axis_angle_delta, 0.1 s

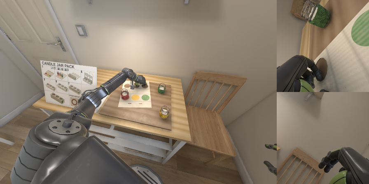R 422 -299 143, 71 27 -65, 61 23 76, 47, tips 15 16 124, 24 77 125, 6 77 125, -10 41 66, -21 39 59. L 616 387 10, 27 27 -92, -71 70 -1, 8, tips 15 -31 106, 18 -63 107, 6 -45 63, -10 -41 57, -21 -41 52. Base. Head 34 44. Camera 88 46 536, 60 41 -69, 57 -82 0

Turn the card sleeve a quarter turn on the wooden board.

right position: 0.0 0.0 0.0; thumb: -0.1 0.1 0.0; index: 0.0 0.0 0.0; ring: 0.0 0.0 0.0; little: 0.0 0.0 0.1
left position: -1.7 0.2 -0.6; rotation: -0.01 0.07 1.00 8.5; gripper: 0.0; thumb: 0.4 -0.6 -0.3; index: 0.1 0.6 -0.2; middle: 0.0 0.0 0.0; ring: 0.0 0.0 0.0; little: 0.0 -0.1 -0.1
base: 0.0 0.0 0.0
